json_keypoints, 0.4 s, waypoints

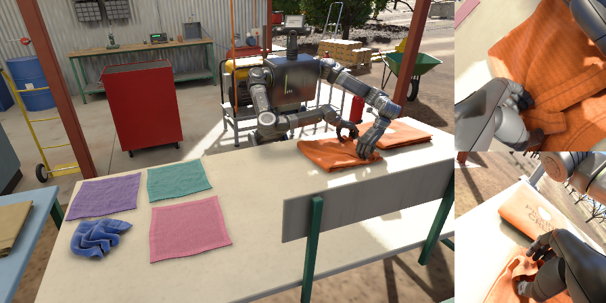R 364 161 832, 0 22 -98, 1 98 22, 42, tips 15 18 124, 21 75 125, 4 76 125, -13 76 122, -27 78 109. L 540 144 832, 0 21 -98, 0 98 21, 42, tips 15 -18 124, 21 -75 125, 4 -75 125, -12 -76 121, -28 -78 109. Base. Camera 1469 -784 1516, -85 22 -48, 28 96 -6
{"right": {"points": [364.4, 134.7, 949.1, 364.2, 130.1, 825.2, 364.7, 191.1, 838.7], "thumb": [15.2, 18.0, 124.3], "index": [20.6, 75.4, 125.0], "middle": [3.9, 75.6, 125.2], "ring": [-12.9, 75.7, 121.6], "little": [-27.5, 77.8, 109.5]}, "left": {"points": [539.7, 119.1, 949.4, 539.9, 174.2, 838.4, 539.6, 113.2, 825.6], "thumb": [15.0, -18.0, 123.9], "index": [20.7, -75.1, 125.2], "middle": [4.2, -75.5, 125.2], "ring": [-12.3, -75.5, 121.3], "little": [-27.5, -78.1, 109.2]}, "base": [0.0, 0.0, 0.000]}

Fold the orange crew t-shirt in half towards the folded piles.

{"right": {"points": [367.5, 196.0, 952.6, 367.8, 199.1, 828.7, 368.1, 258.3, 845.5], "thumb": [14.5, 18.9, 125.2], "index": [20.9, 75.5, 124.9], "middle": [4.0, 75.9, 125.3], "ring": [-12.6, 75.3, 121.6], "little": [-27.4, 77.1, 109.8]}, "left": {"points": [537.1, 194.9, 952.7, 537.9, 253.8, 843.6, 537.6, 193.5, 828.7], "thumb": [15.1, -17.2, 124.1], "index": [21.7, -75.2, 125.7], "middle": [3.2, -74.9, 125.1], "ring": [-13.3, -76.1, 122.0], "little": [-27.5, -78.1, 109.1]}}
